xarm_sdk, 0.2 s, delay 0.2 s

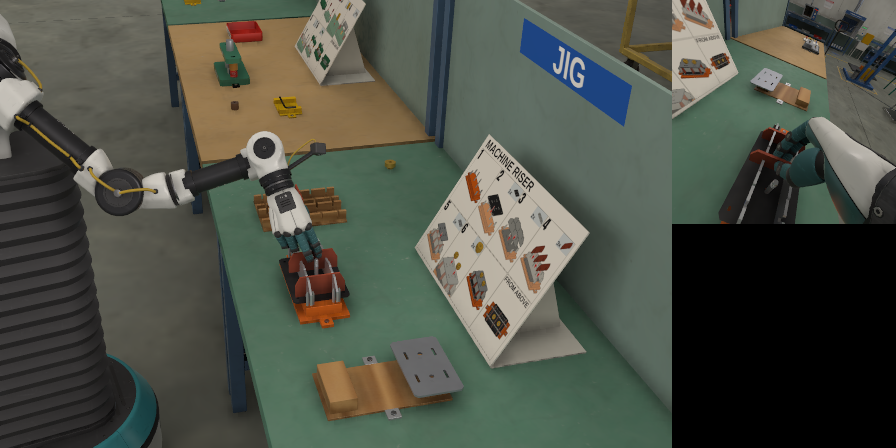R 531 -597 92, 29 -10 -95, -23 -97 3, 0, tips 15 39 124, 24 53 125, 6 54 125, -10 43 55, -22 42 51. Base. Camera -19 -1881 960, 37 79 -50, 91 -42 1
arm.set_servo_cartesian([530.5, -597.4, 92.2, 178.3, -18.0, -12.9])
arm.set_gripper_position(0)
arm.move_thumb(14.8, 39.2, 124.0)
arm.move_index(24.3, 53.4, 125.0)
arm.move_middle(5.8, 54.2, 125.2)
arm.move_ring(-9.9, 43.1, 55.5)
arm.move_little(-21.7, 41.6, 50.5)
base.move(0.0, 0.0, 0.0)

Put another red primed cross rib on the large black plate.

arm.set_servo_cartesian([530.6, -597.0, 87.7, 178.3, -18.0, -12.9])
arm.move_thumb(16.7, 49.2, 120.0)
arm.move_index(22.6, 47.7, 122.7)
arm.move_middle(6.0, 48.8, 122.3)
arm.move_ring(-10.0, 43.4, 55.3)
arm.move_little(-21.0, 40.8, 51.1)
base.move(0.1, -0.1, 0.0)
